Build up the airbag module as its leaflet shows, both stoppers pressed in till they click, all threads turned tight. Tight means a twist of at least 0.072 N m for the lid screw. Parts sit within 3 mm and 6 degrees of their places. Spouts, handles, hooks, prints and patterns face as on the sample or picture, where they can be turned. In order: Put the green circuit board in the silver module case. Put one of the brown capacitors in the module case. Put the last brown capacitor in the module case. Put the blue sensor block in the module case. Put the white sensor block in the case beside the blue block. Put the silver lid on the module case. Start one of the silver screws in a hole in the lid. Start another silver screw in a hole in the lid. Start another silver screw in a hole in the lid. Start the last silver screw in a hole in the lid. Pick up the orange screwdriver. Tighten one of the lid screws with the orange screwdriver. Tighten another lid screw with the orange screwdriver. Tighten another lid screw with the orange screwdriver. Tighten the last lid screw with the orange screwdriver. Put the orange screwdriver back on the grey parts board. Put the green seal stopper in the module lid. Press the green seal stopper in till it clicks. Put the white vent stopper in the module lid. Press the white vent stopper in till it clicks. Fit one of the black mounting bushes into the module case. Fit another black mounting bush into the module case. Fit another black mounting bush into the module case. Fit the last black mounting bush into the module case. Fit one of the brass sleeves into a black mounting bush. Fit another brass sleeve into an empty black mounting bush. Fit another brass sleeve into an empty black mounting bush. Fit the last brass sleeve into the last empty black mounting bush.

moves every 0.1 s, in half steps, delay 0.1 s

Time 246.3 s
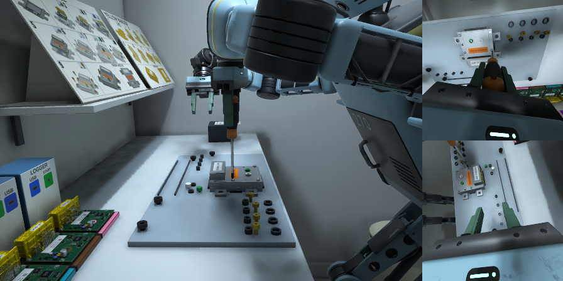C513 R491531489495575434400499507043e559518558 L510531425498600500472499404033e523491350

L502498499502390499500
L500498500500390500500
L500498500501390502500e506480498
L501500502503390501500
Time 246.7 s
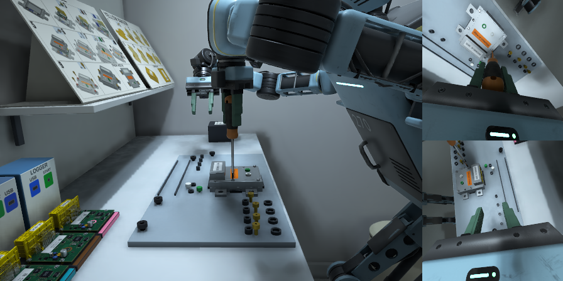C513 R491532489495575434400499507043e559518558 L510531425498600500543500410033e524488349

L503500501502390499500e506482498
L500500500502392499500
L500498500500390500500e506480500
L500500500500390500500
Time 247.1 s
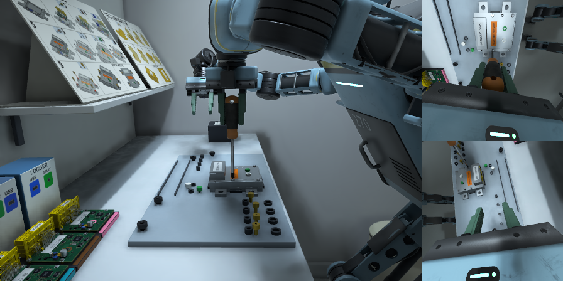C513 R491532489495575434400500507043e559518558 L510531425498600500598502481033e525484349

L501500502502390499500e509474501
L501500502502390499500
L500498500501390502500
L500500500501392502500e509478501
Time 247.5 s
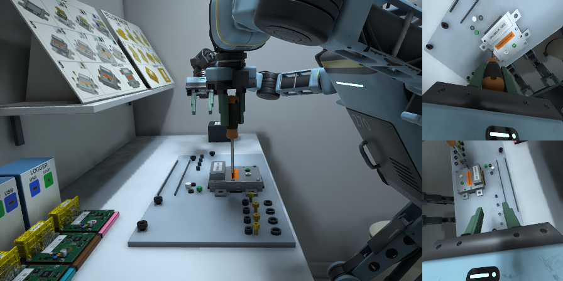C513 R491532489495575434400500507043e559518558 L510531425498600500580502561033e527479349

L501500502502390499500
L501498502502390499500
L500498500502392499500e511474502
L500500500501392502500
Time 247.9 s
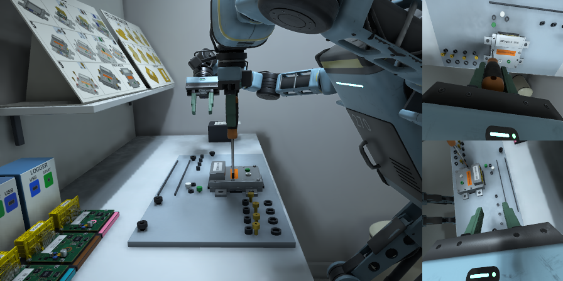C513 R491532489495575434400500507043e559518558 L510531425498600500509500600033e529475349

L500500500500402500500
L500500500502422499500e508482504
L500506500502454499500
L500512500
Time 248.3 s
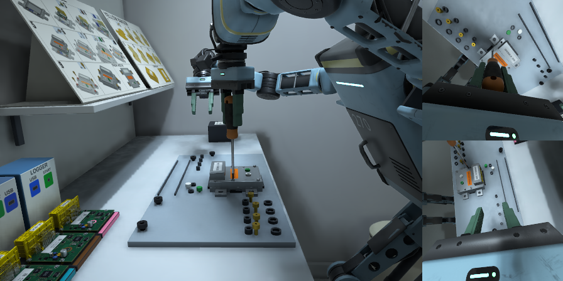C513 R491531489495575434400499507043e559518558 L510531425498600500446499584033e531470350

hold
hold
L500506500498546501500
L500506500498592501500e490522497
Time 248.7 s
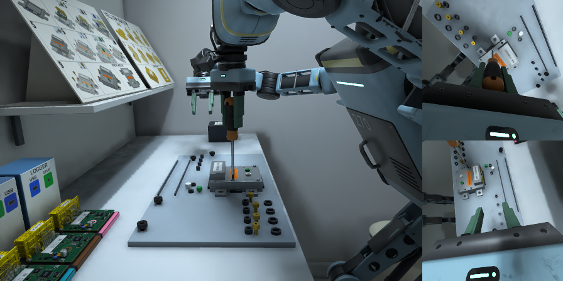C513 R491532489495575434400499507043e559518558 L510532425498600500444499583033e531470350

L499506498498610501500
L499506498500610500500
L497506499500602500500e490524495
L497506499498598501500
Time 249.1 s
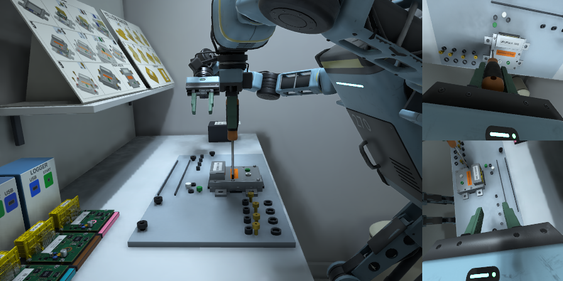C513 R491532489495575434400499507043e559518558 L511532425498600500524500597033e529475349

L499506498498602501500
L499506498498608501500e493520498
L497506499499610498500
L497506499497612499500
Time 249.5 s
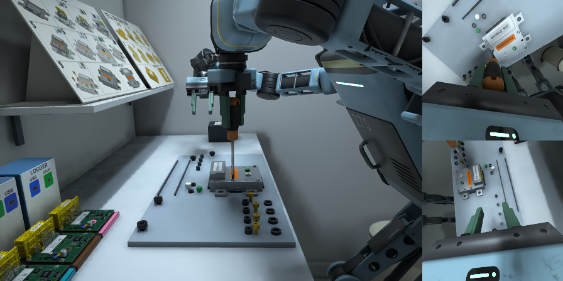C513 R491532489495575434400500507043e559518558 L511532425498600500585502553033e527479349

L499506498498612501500e493522498
L499506498498610501500
L499506498498612501500e494520500
L499506498497612499500
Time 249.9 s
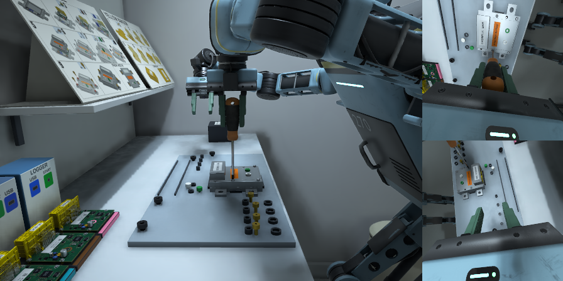C513 R492532489495575434400499507043e559518558 L511532425498600500599502483033e526484349

L497506499497612499500e494522500
L497506499497614499500
L499506498497612499500e496516500
L499506498497612499500
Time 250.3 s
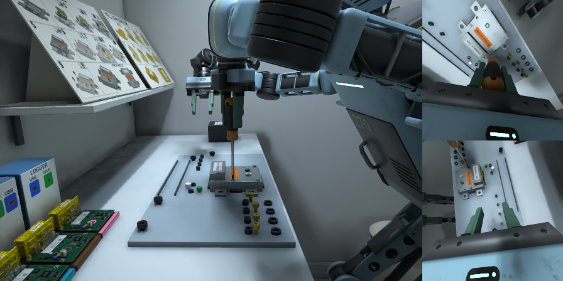C513 R491532489495575434400500507043e559518558 L510532425498600500544501410033e524488349

L499506498497612499500
L499506498497610499500e496520500
L499506498497612499500
L499506498498612501500e497512503
